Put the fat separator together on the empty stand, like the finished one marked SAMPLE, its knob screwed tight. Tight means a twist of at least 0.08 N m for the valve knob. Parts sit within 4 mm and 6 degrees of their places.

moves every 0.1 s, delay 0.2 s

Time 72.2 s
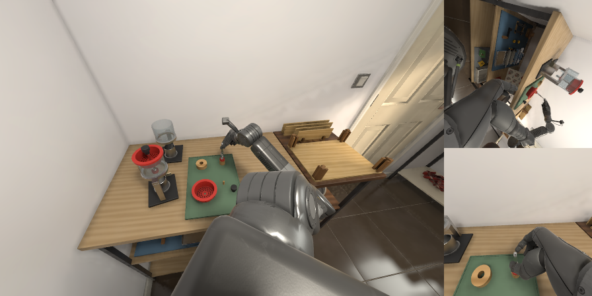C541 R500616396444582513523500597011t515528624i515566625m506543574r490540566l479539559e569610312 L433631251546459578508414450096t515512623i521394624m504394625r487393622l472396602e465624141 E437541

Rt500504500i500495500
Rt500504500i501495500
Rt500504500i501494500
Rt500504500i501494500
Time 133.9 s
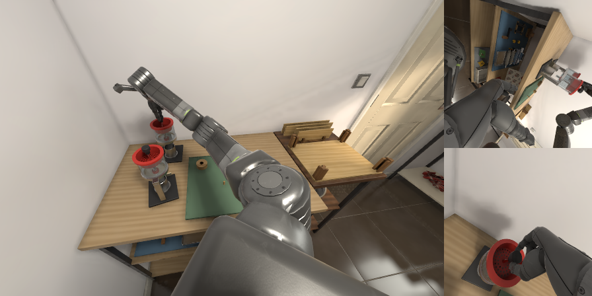C541 R423587415501600501489499599014t514526624i515565626m506545563r490543556l478542550e489571356 L433631251546458578508414450096t515512623i521394624m504394625r487393622l472396602e466624141 E437541

Rt501515496i502486496l500500501
R500500499500502500500t502524492i504477492r500499501l501499501
R500502499500509500500t503528490i505473489
R499505499500517500500t503529490i505472489
R499507499500521500500r500501499
R499509499500524500500
R500509499500529500500
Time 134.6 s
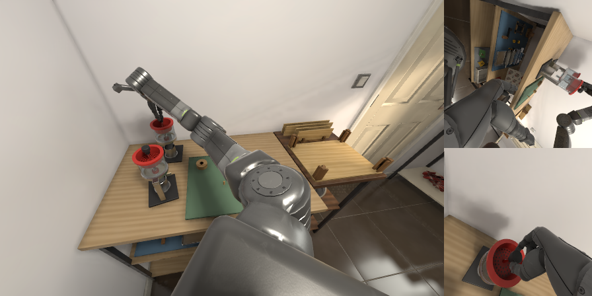C541 R423587416501600501499499600013t514527624i515564626m506545563r490542557l478541551e486571355 L433631251546459578508414450096t515512623i521394624m504394625r487393622l472396602e465624141 E437541

R500509500500535500500
R499508500499536499500t505521493i503478492
R499504500499525499500t502507498i501492498
R499499499499508499500t500499500i500501500
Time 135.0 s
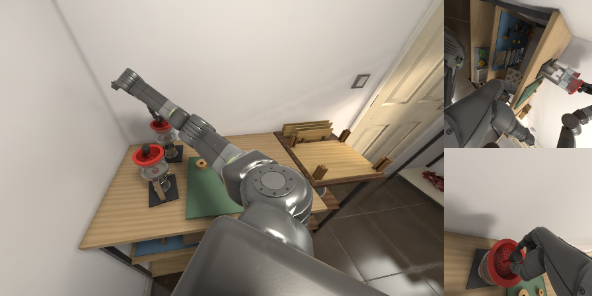C541 R423588416500600502536498593012t512527624i516565626m506545563r490543556l479541551e476566352 L433631251546458578508414450096t515512623i521394624m504394625r487393622l472396602e465624142 E437541

R500499500500486499500t500499500
R501499500500469499500t500499500i500502500
R502500500500458500500t500498500i500502500
R502498499499450500500t500495500i500506500m500500502r500499501l500499501e547523521
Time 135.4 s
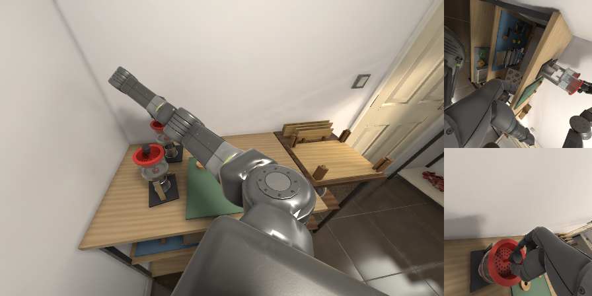C541 R423587416501600501553499585015t512525624i516566626m506545563r490543556l479541551e472562349 L433631251546458578508414450096t515512623i521394624m504394625r487393622l472396602e466624141 E437541

R501498499499443500500t502493500i500507499m500499505r500500503l501498503
R501498499499439499500t502495501i499505500m500500506r500499504l500498505
R500498499499438500500t502499501i499502500m500500506r500497505
R499498499499439500500i499500500m500500506r500498505
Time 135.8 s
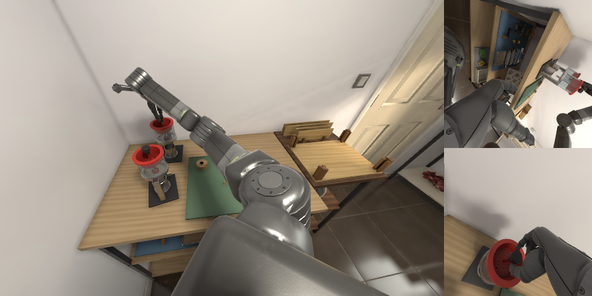C541 R423587415501600501486499599022t513521624i516572626m506545565r490543557l478540552e489572356 L433631251546459578508414450096t515512623i521394624m504394625r487393622l472396602e465624141 E437541

R499498499499441501500t501504500i500497500m500499505r500498506l501500504
R499498499499445501500t501506500i500494500r500500504e497482503
R499498500500450501500
R499498499500460500500t500505500i500494500l500500501
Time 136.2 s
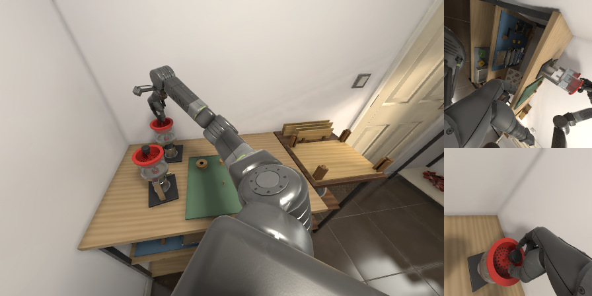C541 R423588415502600501425501566024t514520625i515574626m506544572r490540563l478539556e497572359 L433631251546459578508414450096t515512623i521394624m504394625r487393622l472396602e465624141 E437541

R499498498500477500500t500505500i500494500
Ri500494500
R500499499501500500500t501507498i501491498
R501500500500505500500t502518494i503481493m500500497r500500497l500501498
